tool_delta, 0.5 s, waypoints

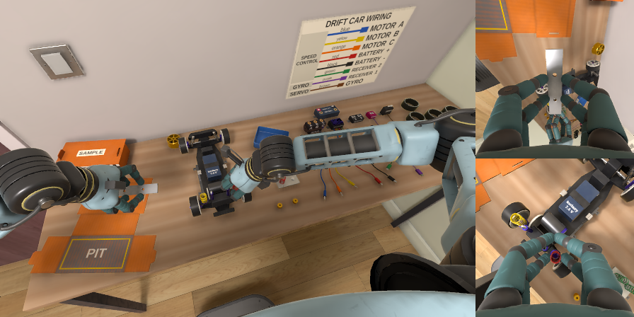R -17 536 317, -43 87 23, 48 0 88, 0, tips 19 -7 130, 19 6 130, -19 17 131, -19 -14 131. L -246 452 251, 15 89 43, -5 -43 90, 18, tips 19 17 131, 19 -17 131, -19 -16 131, -19 18 131. Base. Head -17 53. Camera 656, 0 80 60, 100 0 0

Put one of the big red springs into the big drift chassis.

R498500502500500500512t500490500i500510500m500502499r500496499 L500500500500500500485t500496499i500507498m500509497r500493498
